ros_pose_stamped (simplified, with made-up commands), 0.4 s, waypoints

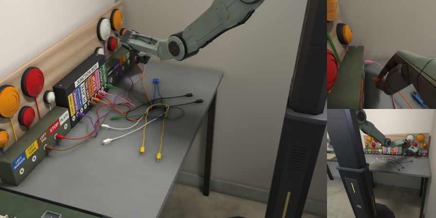R 697 -449 62, 42 -21 -88, -45 -89 0, 0, tips 20 43 148, 21 70 150, 8 54 76, -14 51 67. Base. Camera -56 1116 880, 30 -79 -54, -94 -35 -1
pose: {position: {x: 0.6966, y: -0.4487, z: 0.0616}, orientation: {x: 0.944, y: -0.223, z: 0.237, w: 0.054}}
gripper: {position: 0.0000}
thumb: {thumb_x: 0.0197, thumb_y: 0.0429, thumb_z: 0.1479}
index: {index_x: 0.0215, index_y: 0.0699, index_z: 0.1496}
middle: {middle_x: 0.0080, middle_y: 0.0540, middle_z: 0.0756}
ring: {ring_x: -0.0135, ring_y: 0.0513, ring_z: 0.0670}
base: {forward: 0.0000, left: 0.0000, turn_left: 0.000}

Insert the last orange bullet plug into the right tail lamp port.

pose: {position: {x: 0.6996, y: -0.4284, z: 0.0676}, orientation: {x: 0.965, y: -0.099, z: 0.240, w: 0.022}}
thumb: {thumb_x: 0.0226, thumb_y: 0.0598, thumb_z: 0.1424}
index: {index_x: 0.0245, index_y: 0.0535, index_z: 0.1436}
middle: {middle_x: 0.0079, middle_y: 0.0540, middle_z: 0.0755}
ring: {ring_x: -0.0135, ring_y: 0.0505, ring_z: 0.0675}
base: {forward: 0.0001, left: 0.0000, turn_left: 0.000}
